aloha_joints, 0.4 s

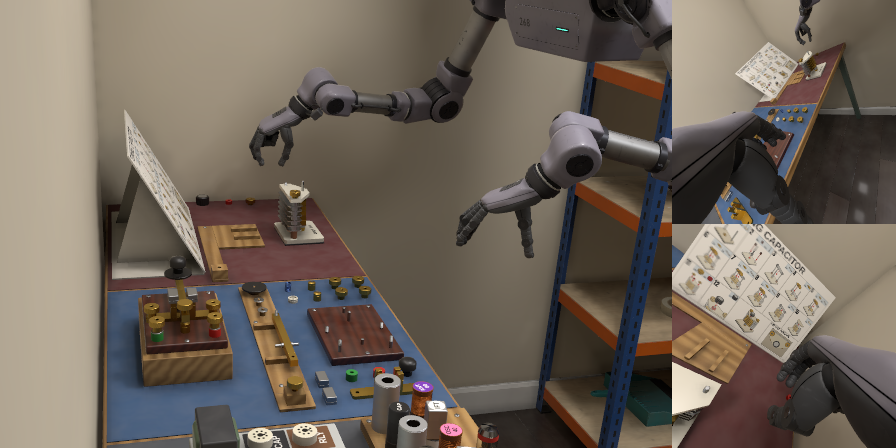R joints 4 21 94 2 -62 24, 510 -450 153, 3 -9 -100, 94 -34 6, 34, tips 15 22 124, 23 71 125, 5 72 125, -11 40 66, -27 38 59. L joints -17 37 127 56 -68 -30, 368 287 188, 3 -4 -100, -64 77 -5, 96, tips 15 12 123, 26 -105 124, 5 -106 125, -16 -106 122, -40 -102 103. Torso joints 564. Base. Camera 1264 1405 721, -43 -84 -34, -90 44 5
[-0.293, 0.643, 2.210, 0.970, -1.184, -0.528, 1.00, 0.015, 0.012, 0.123, 0.026, -0.105, 0.124, 0.005, -0.106, 0.125, -0.016, -0.106, 0.122, -0.040, -0.102, 0.103, 0.071, 0.371, 1.645, 0.039, -1.085, 0.410, 0.35, 0.015, 0.022, 0.124, 0.023, 0.071, 0.125, 0.005, 0.072, 0.125, -0.011, 0.040, 0.066, -0.027, 0.038, 0.059, 0.564, 0.000, 0.000, 0.000]

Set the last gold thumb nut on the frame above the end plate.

[-0.292, 0.643, 2.210, 0.970, -1.185, -0.528, 1.00, 0.015, 0.012, 0.123, 0.026, -0.105, 0.124, 0.005, -0.106, 0.125, -0.016, -0.106, 0.122, -0.040, -0.102, 0.103, 0.072, 0.370, 1.644, 0.039, -1.085, 0.410, 0.35, 0.015, 0.022, 0.125, 0.023, 0.071, 0.125, 0.005, 0.072, 0.125, -0.012, 0.041, 0.065, -0.027, 0.038, 0.059, 0.564, -0.009, -0.028, 0.003]
